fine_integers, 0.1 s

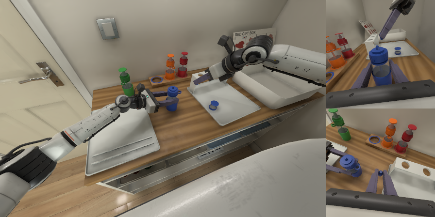R 526 -357 1016, 62 16 -77, 26 -97 0, 16. L 530 -224 945, 14 -95 -27, -99 -15 0, 57. Base. Head -20 49. Camera 144 -27 1342, 62 -23 -75, -34 -94 0
52612,-35733,101634,-28513,-3749,-10320,1600,53041,-22359,94538,15294,-13193,11578,5692,0,0,0,-3510,8494

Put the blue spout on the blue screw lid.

52573,-30126,103934,-28116,-4826,-10178,952,53035,-22342,94540,15297,-13202,11575,4712,2,6,3,-3509,8492
